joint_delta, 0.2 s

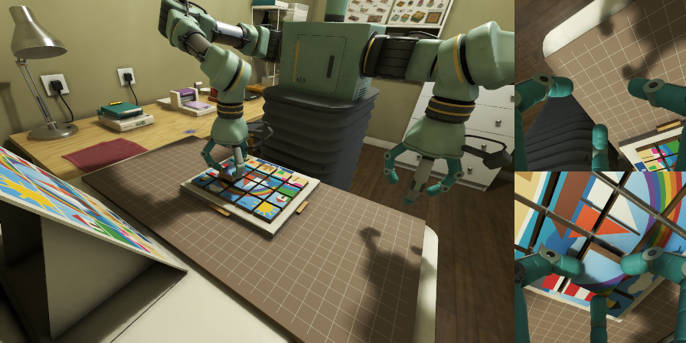R joints 102 13 -112 99 -106 82 -125, 473 -15 58, 2 0 -100, 100 7 2, 45, tips 0 -29 133, 28 14 132, -28 14 132. L joints 95 76 -90 128 -124 115 18, 352 368 118, -2 0 -100, 100 7 -2, 61, tips 0 39 140, 33 -19 140, -33 -19 140. Torso joints 303. Base. Camera 845 359 377, -68 -52 -52, -63 78 4

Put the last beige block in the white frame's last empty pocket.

R497499499497498498500485t500505497i488496494m513496494 L500500500500500500500501t500500500i501500500m499500500 B500500500
